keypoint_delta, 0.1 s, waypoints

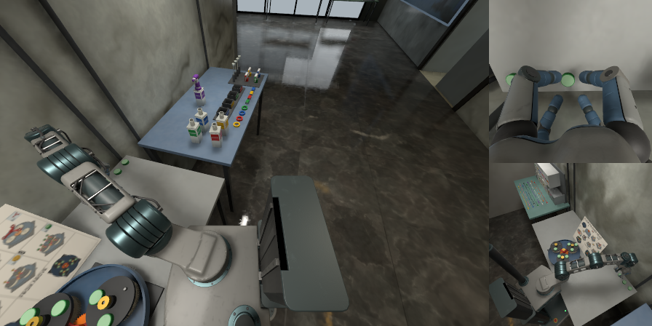R -715 670 439, 1 100 0, -88 1 -48, 50, tips 0 -35 157, 34 0 157, 0 34 158, -35 0 157. Base. Head -90 52. Camera 744, 0 79 62, 100 0 0

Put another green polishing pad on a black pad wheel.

R494514508501501503494500498t500500500i500500500m500500499r500500500 B500500500 E501500
